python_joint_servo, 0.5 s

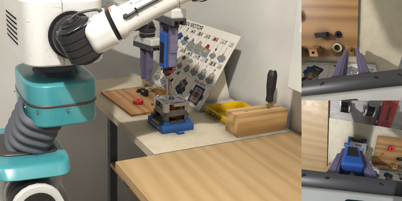R joints 118 18 -97 100 -64 87 -100, 386 -24 229, 0 0 -100, 0 100 0, 42. L joints 91 59 -100 80 -88 82 -149, 511 409 55, 0 0 -100, -18 98 0, 23. Torso joints 330. Base. Camera -267 -1302 575, 40 86 -31, 91 -42 2
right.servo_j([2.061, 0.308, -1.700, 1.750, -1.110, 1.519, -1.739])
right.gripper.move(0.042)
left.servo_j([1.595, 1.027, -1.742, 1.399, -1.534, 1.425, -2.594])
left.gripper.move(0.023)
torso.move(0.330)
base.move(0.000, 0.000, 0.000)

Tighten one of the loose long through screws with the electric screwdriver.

right.servo_j([2.047, 0.310, -1.711, 1.759, -1.123, 1.503, -1.738])
right.gripper.move(0.028)
left.servo_j([1.596, 1.024, -1.742, 1.393, -1.533, 1.427, -2.596])
torso.move(0.329)
